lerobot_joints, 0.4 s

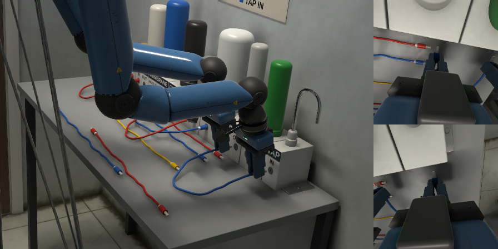R joints 10 3 92 3 -81 -9, 510 -274 55, 25 2 -97, -2 -100 -2, 12. L joints -42 24 63 -9 -76 43, 510 -122 58, 25 -2 -97, -1 -100 2, 12. Torso joints 737. Base. Camera -353 -1219 684, 52 77 -38, 85 -53 9
{"right_j1.pos": 9.5, "right_j2.pos": 3.3, "right_j3.pos": 91.9, "right_j4.pos": 3.5, "right_j5.pos": -81.1, "right_j6.pos": -8.6, "right_grip.pos": 13, "left_j1.pos": -41.8, "left_j2.pos": 24.3, "left_j3.pos": 63.2, "left_j4.pos": -9.1, "left_j5.pos": -75.6, "left_j6.pos": 42.8, "left_grip.pos": 13, "t1.pos": 736.7, "forward.pos": 0.0, "left.pos": 0.0, "turn_left.pos": 0.0}

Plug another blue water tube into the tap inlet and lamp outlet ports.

{"right_j1.pos": 9.4, "right_j2.pos": 4.3, "right_j3.pos": 90.3, "right_j4.pos": 3.5, "right_j5.pos": -80.2, "right_j6.pos": -8.4, "right_grip.pos": 0, "left_j1.pos": -41.2, "left_j2.pos": 25.2, "left_j3.pos": 61.1, "left_j4.pos": -9.0, "left_j5.pos": -74.1, "left_j6.pos": 42.6, "left_grip.pos": 1, "t1.pos": 736.7, "forward.pos": 0.0, "left.pos": -0.1, "turn_left.pos": 0.0}
